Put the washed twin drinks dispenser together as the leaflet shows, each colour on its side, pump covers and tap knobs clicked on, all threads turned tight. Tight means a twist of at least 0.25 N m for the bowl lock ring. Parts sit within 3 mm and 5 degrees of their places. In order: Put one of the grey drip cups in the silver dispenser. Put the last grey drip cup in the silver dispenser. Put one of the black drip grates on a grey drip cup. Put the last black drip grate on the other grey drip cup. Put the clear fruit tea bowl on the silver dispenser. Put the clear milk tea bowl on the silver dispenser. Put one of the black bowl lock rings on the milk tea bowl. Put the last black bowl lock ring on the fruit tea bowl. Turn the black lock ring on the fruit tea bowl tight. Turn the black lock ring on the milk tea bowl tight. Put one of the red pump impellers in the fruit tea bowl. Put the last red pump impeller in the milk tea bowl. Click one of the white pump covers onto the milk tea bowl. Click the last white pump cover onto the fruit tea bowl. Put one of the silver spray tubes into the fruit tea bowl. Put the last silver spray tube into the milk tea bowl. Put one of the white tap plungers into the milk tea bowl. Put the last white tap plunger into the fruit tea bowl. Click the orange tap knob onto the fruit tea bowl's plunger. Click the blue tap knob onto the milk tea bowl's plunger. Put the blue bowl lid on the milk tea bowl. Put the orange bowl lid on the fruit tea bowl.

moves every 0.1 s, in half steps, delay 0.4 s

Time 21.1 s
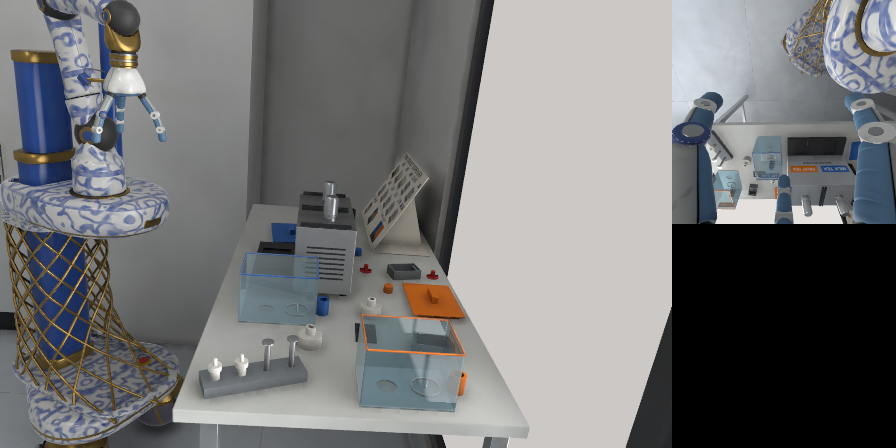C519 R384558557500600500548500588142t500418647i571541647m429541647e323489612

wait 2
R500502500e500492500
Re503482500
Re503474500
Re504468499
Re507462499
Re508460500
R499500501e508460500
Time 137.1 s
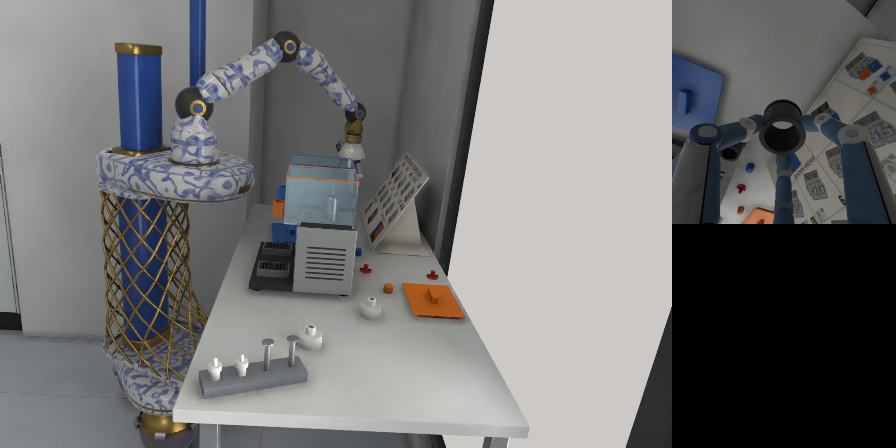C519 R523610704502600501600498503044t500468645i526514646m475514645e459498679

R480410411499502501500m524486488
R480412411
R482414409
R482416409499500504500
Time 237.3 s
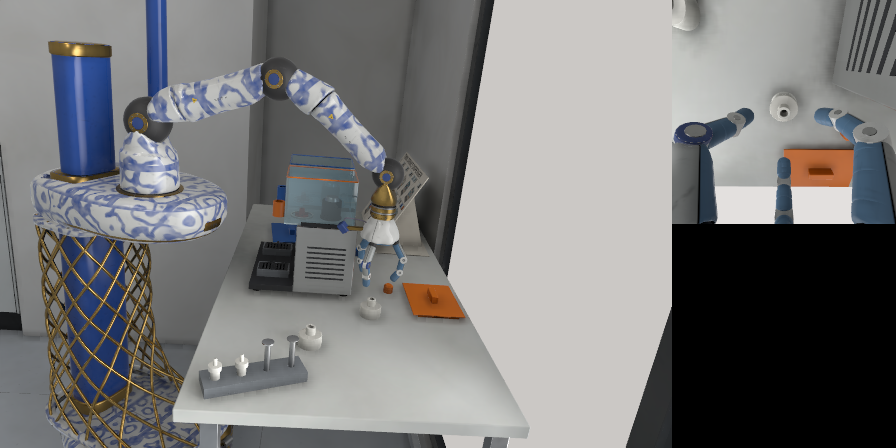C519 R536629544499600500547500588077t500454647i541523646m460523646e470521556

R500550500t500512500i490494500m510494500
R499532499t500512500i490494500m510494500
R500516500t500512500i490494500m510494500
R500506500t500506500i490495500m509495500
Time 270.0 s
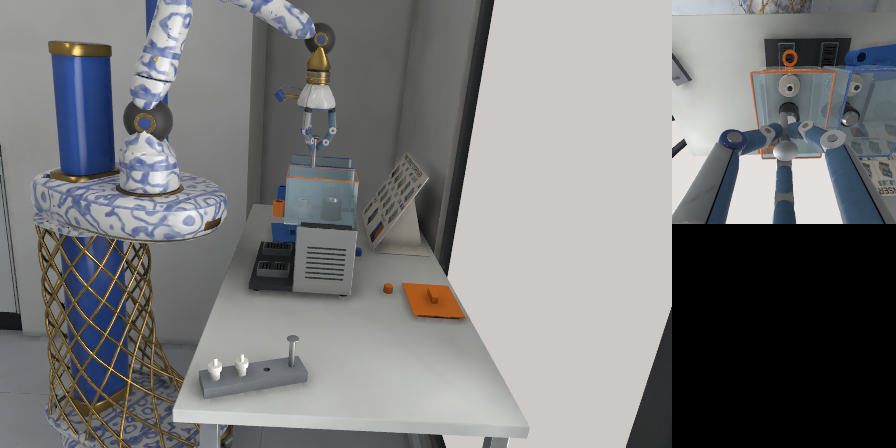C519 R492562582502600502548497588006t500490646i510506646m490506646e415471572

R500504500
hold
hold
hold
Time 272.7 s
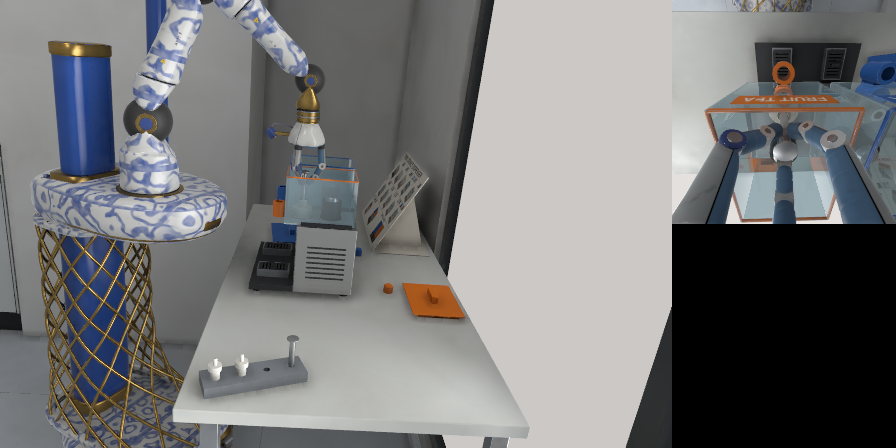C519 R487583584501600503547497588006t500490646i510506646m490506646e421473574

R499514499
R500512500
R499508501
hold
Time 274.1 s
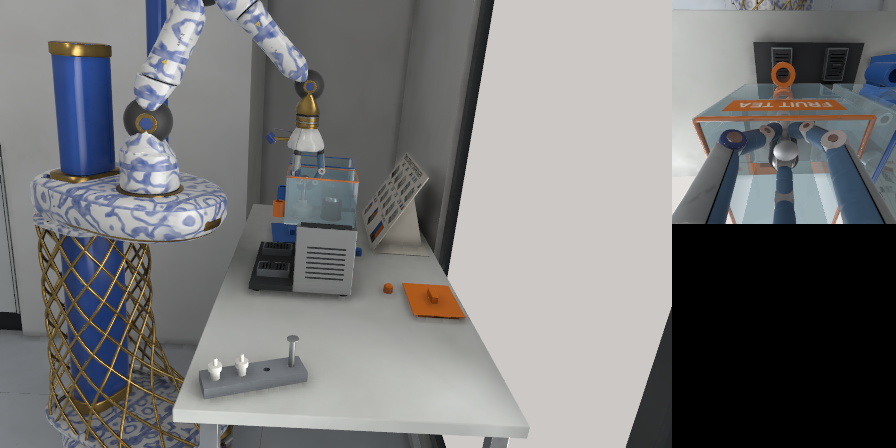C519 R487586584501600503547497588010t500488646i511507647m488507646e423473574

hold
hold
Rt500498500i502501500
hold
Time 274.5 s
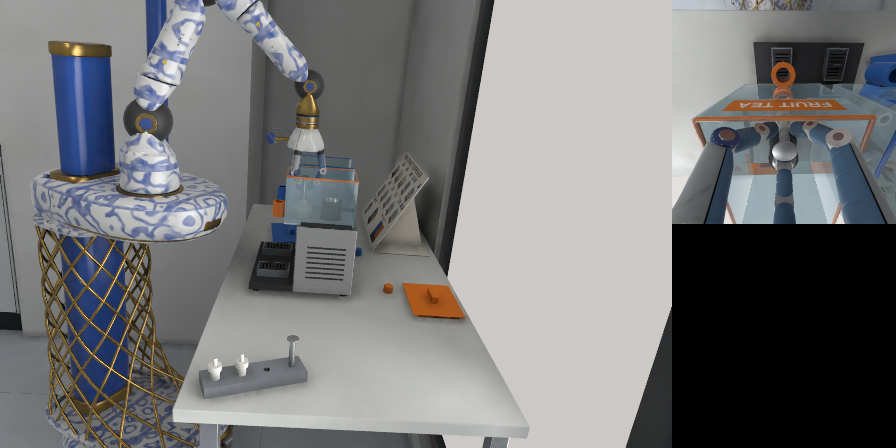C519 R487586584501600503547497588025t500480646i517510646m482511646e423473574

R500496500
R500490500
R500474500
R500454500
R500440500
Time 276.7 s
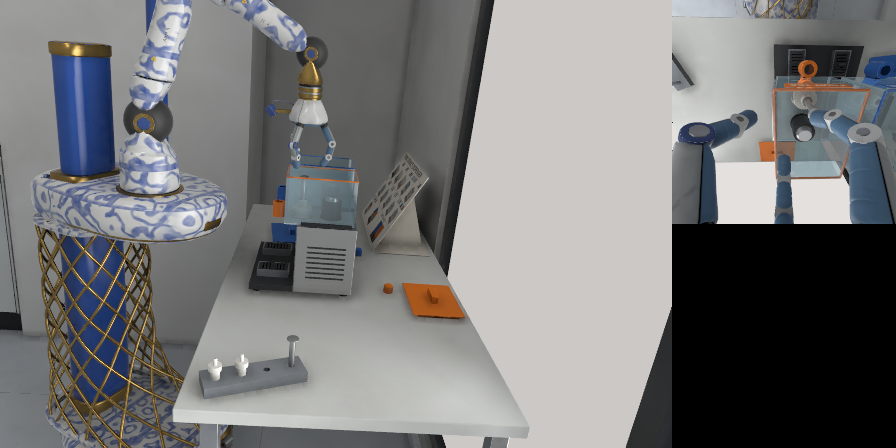C519 R488568564501600503546497589071t500456647i537522647m462522647e415471568

R505570393
R505572393e563536462
R503574397497502500500e562542457
R505576398
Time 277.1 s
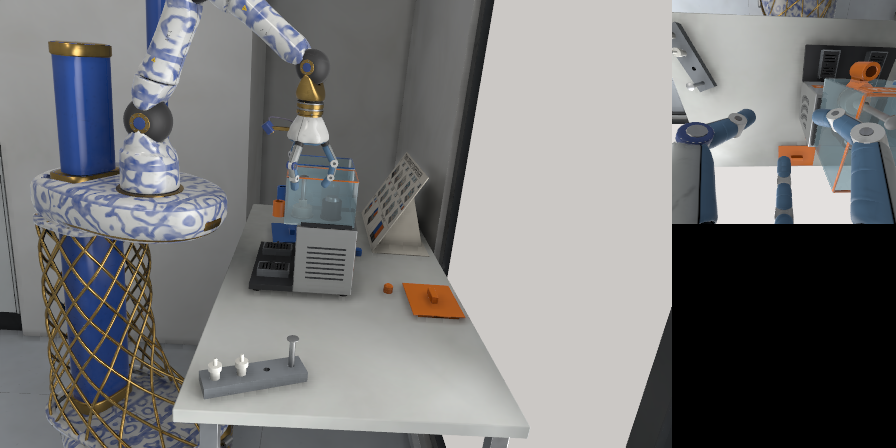C519 R489577539500600503545497589073t500455647i539522647m461522647e426475561

R505578395496502499500
R505578395
R503576400
R505574401497502500500
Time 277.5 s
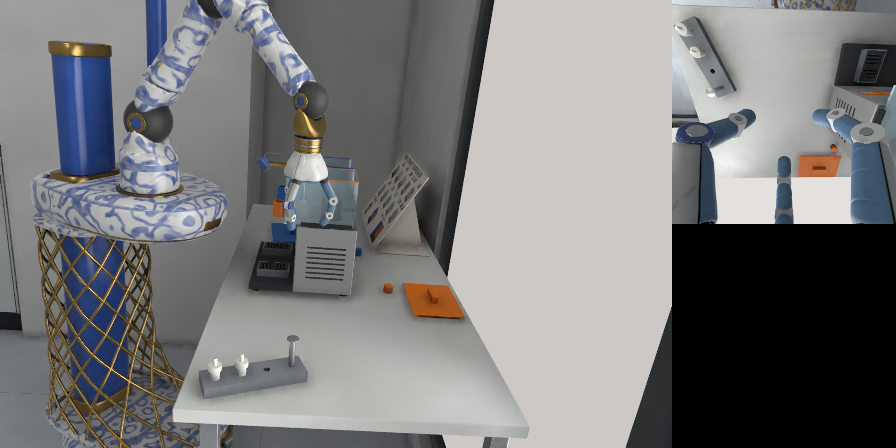C519 R490593516499600502546498589073t500455647i539522647m461522647e439484551

R504568410
R503560422
R501546441
R502532459
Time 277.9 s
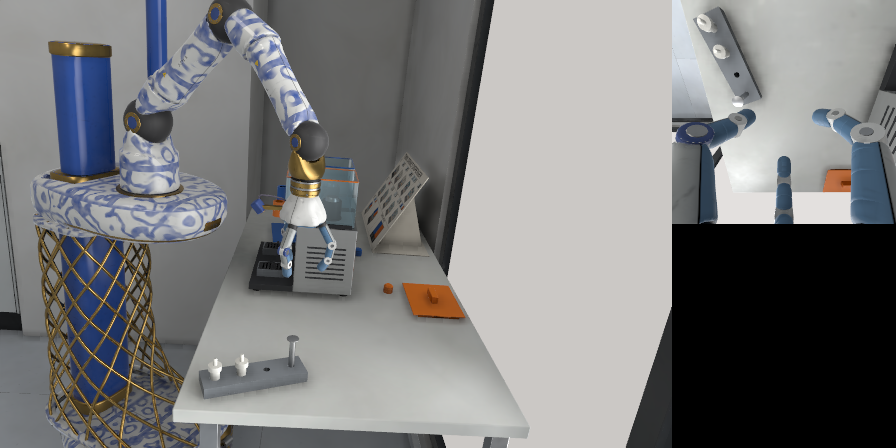C519 R491610494499600501546499589073t500455647i539522647m461522647e448498535

R503518477
R502508490
hold
hold
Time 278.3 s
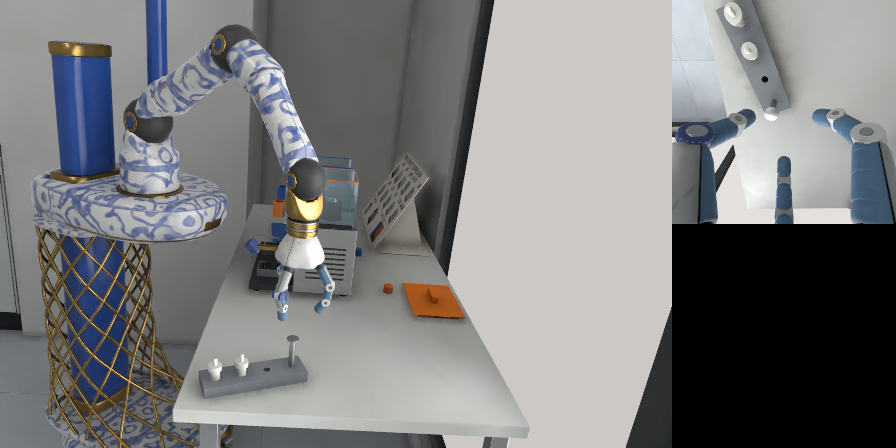C519 R492621478499600501547500588073t500455647i539522647m461522647e451509525

hold
hold
hold
R501510499t500506500i495497500m505497500
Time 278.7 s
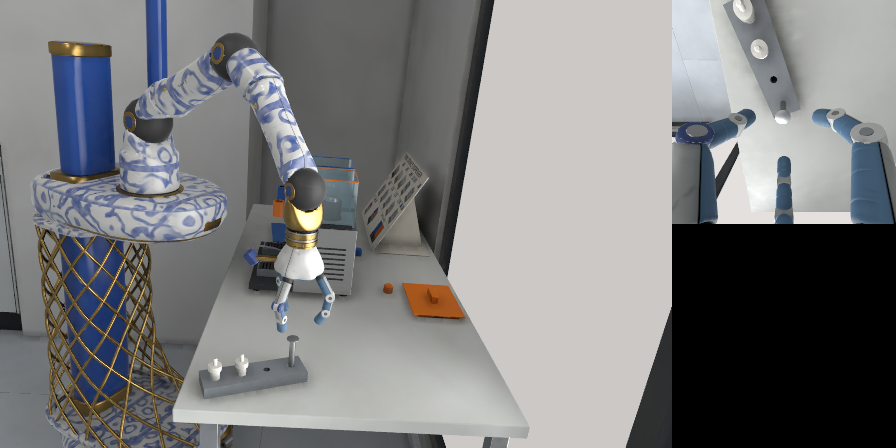C519 R492623476500600500547500588073t500455647i539522647m461522647e451510524

R500524500t500511500i490494500m510494500
R500546500t500512500i489494500m510494500
R499564501t500512500i489494500m511494500e517540489
R499562499t500512500i489494500m511494500e516538490
R500550500t500512500i489493500m511494500e511532492
R499532501499500499500t500512500i489493500m511494500e506520494
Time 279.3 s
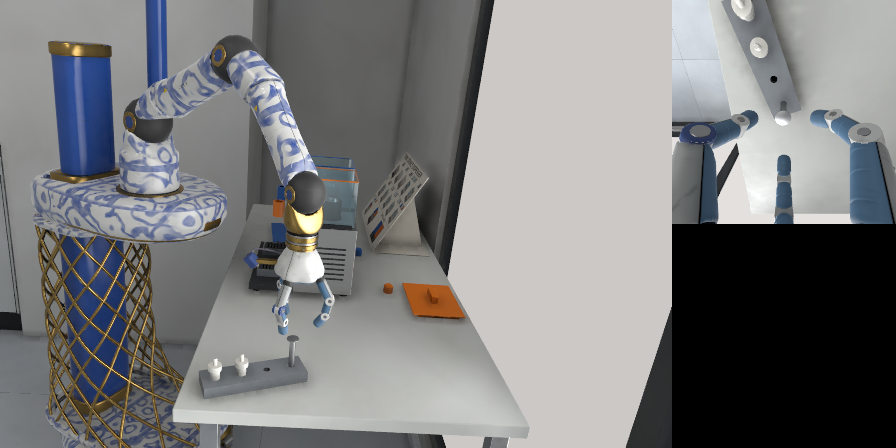C519 R492627476500600500547500588059t500463647i532519647m468519647e452514523

R499518501t500512500i489493500m511493500
Rt500502499i497498498m503498498
Rt500506498i491495496m509495496
Rt500504500i496498500m504498500
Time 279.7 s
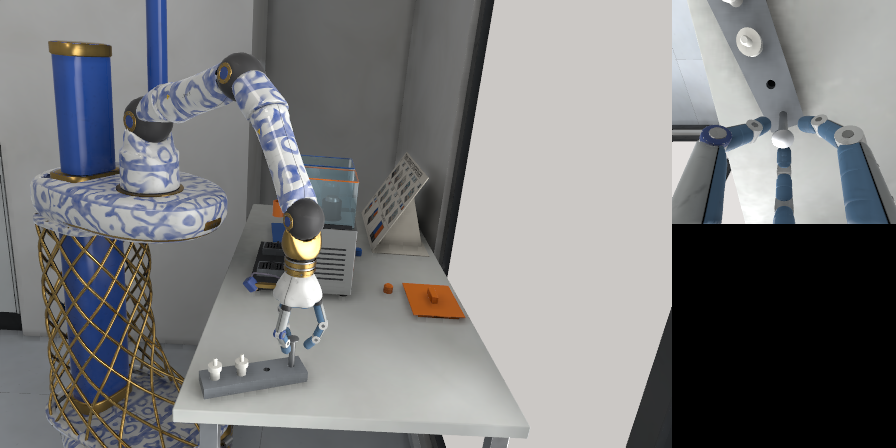C519 R492639476500600500547500588029t500478647i520511647m480512647e455521521

Rt500504499i495498499m504498499
Rt500507496i491495495m509495495
Rt500511493i485491489m514491490
Rt500510494i486492490m513492491
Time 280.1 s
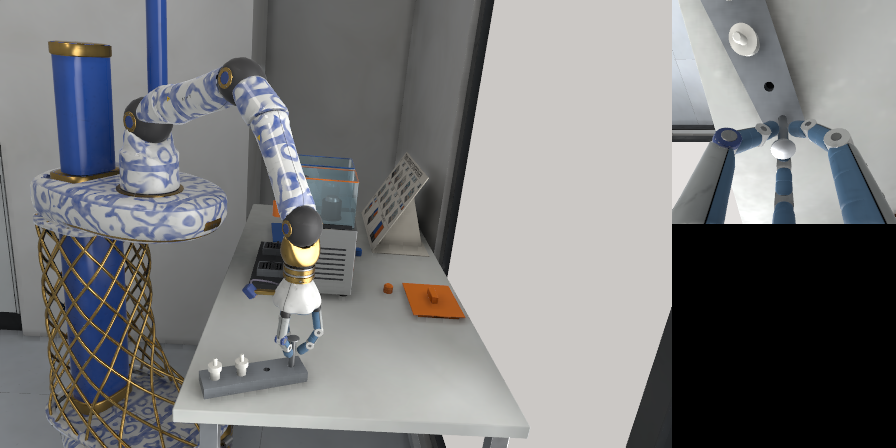C519 R492640476500600500547500588010t500487646i511506645m489507645e455521521

Ri487492492
Ri488493492
hold
hold
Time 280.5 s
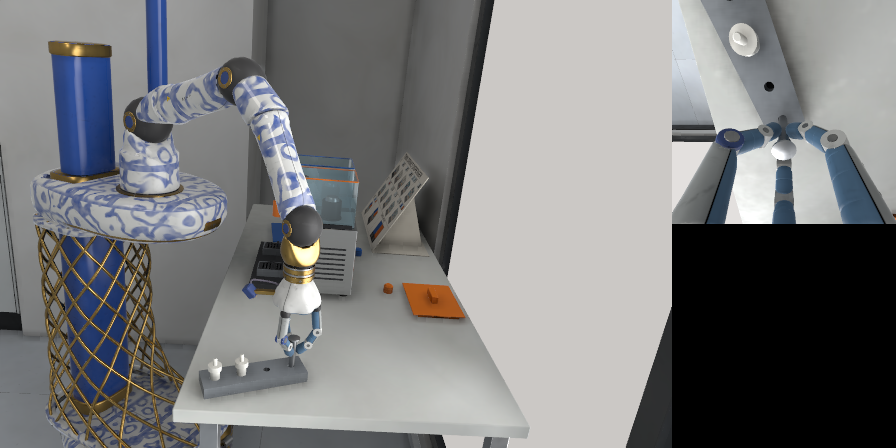C519 R492640476500600500547500588006t500488645i509505645m490505645e455521521

R500498500
R500494500
R500484500
R500474500
R500462506
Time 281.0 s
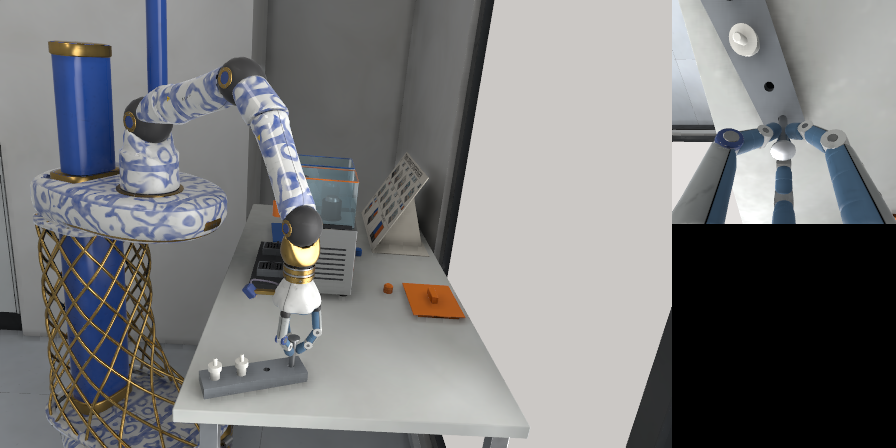C519 R492640476500600500547500588006t500488645i509505645m490505645e455521521

R501448516
R501432533
R502420548
R502412565
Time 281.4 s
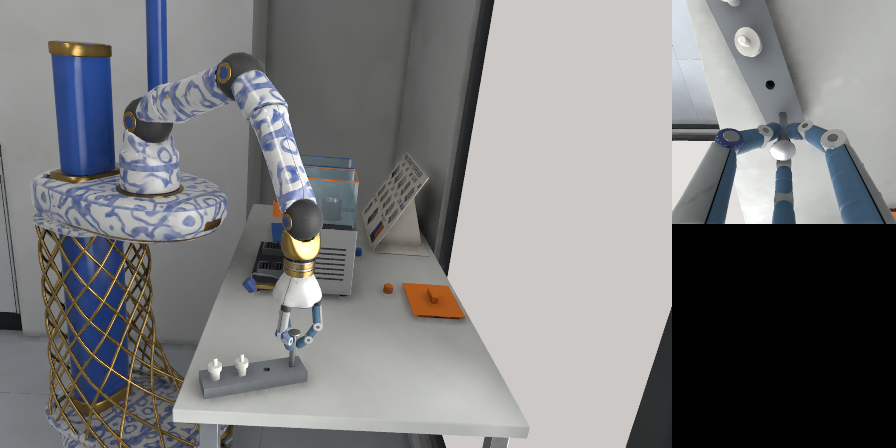C519 R492635476500600500547500588006t500488645i509505645m490505645e454517522

R501414579
R501416588e475428572
R501420591503502500500e472436572
R503422595
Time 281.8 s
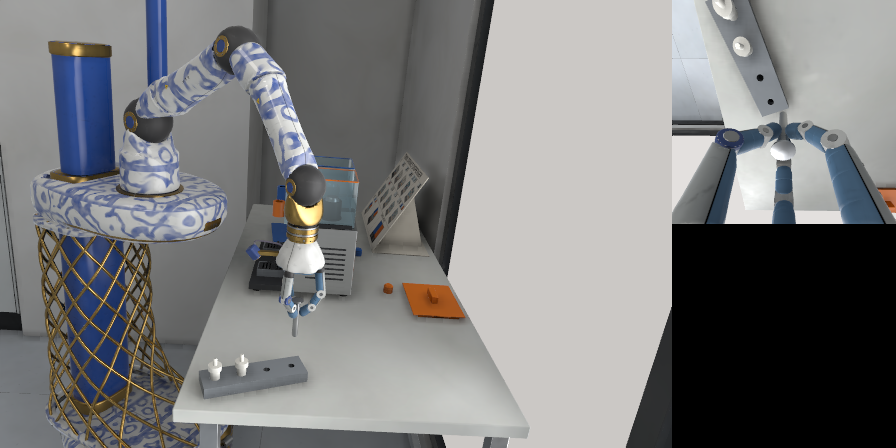C519 R492619486501600499547500588006t500488645i509505645m490505645e450503531

R503422598
R504424596
R504424596
R503424598
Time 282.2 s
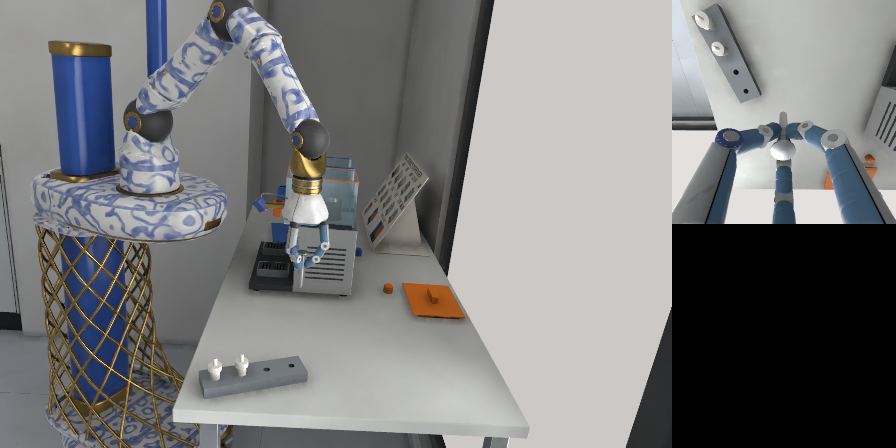C519 R492601506501600500548500588006t500488645i509505645m490505645e443488546

R501424599
R501426596
R503426598
R504426599501500499500
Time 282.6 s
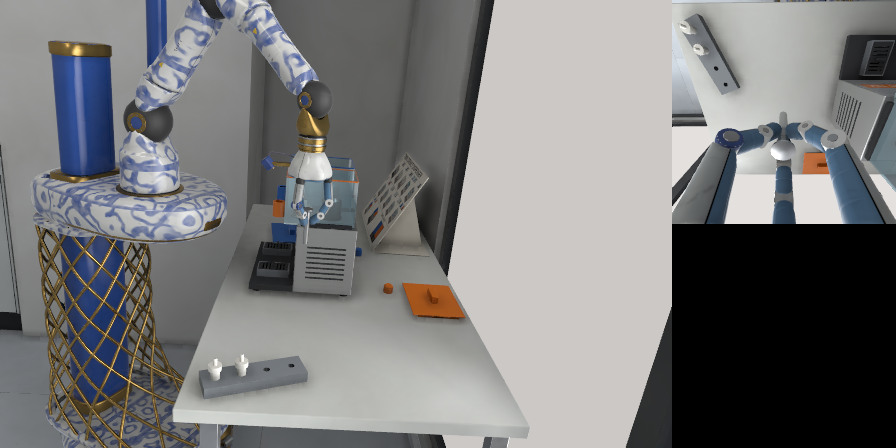C519 R493584527501600500548500588006t500488645i509505645m490505645e432478559

R502430600
R501436605
R501444608
R502458612
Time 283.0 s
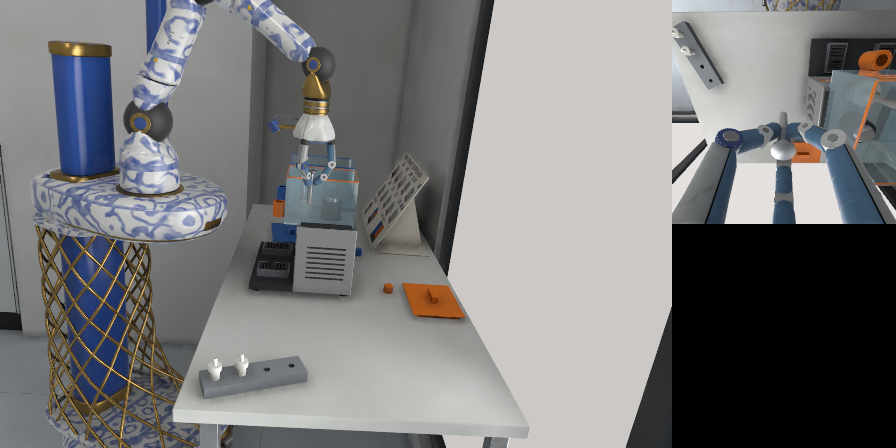C519 R493568548502600500548500588006t500488645i509505645m490505645e420472566

R501472616
R501484619
R499496620
R499504620
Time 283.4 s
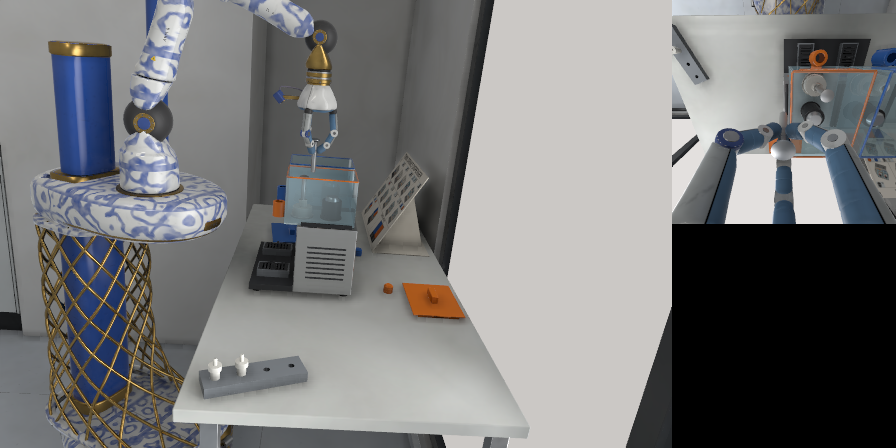C519 R493556571502600500548499588006t500488645i509505645m490505645e414470570

R499510617
R499516615
R500524603
R499538576
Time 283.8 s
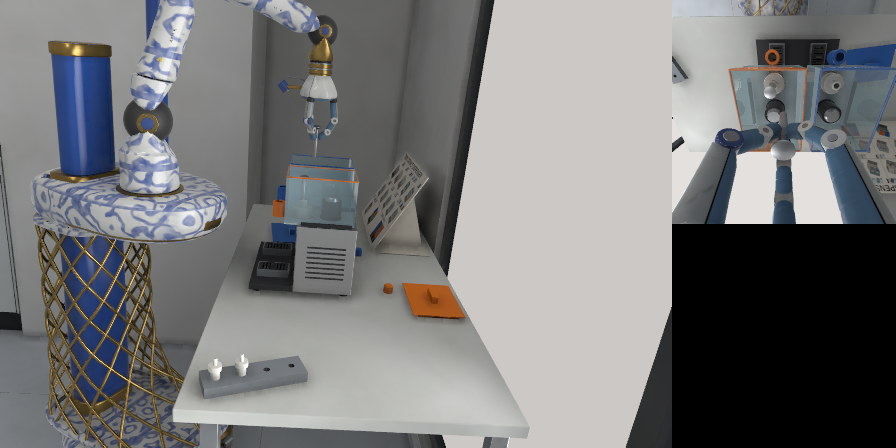C519 R492555597502600500548500588006t500488645i509505645m490505645e416471576

R499548548e516514529
R500544525e512510521
R498534510
R500522500
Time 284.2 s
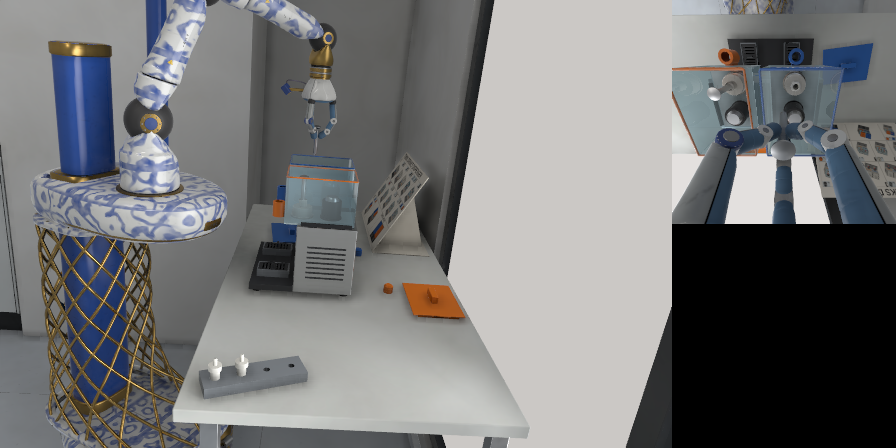C519 R492560619501600500548500588006t500488645i509505645m490505645e422474583

R500510497t500509496i488492492m513494492
R499504499
hold
hold
